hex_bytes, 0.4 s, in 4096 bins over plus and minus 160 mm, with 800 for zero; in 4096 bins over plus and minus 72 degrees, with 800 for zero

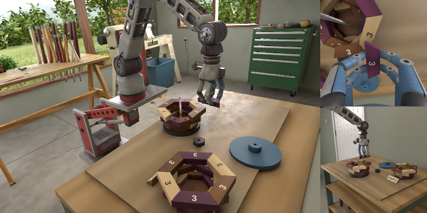R 174 337 731, 0 100 1, 72 -1 69, 27, tips 18 -22 146, 18 20 146, -18 21 146, -18 -22 146. Base. Camera 472, -4 43 90, 100 8 0

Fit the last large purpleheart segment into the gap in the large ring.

99B32A7C67FB7FF50BE6B800800800800800800800800800800800800800800800
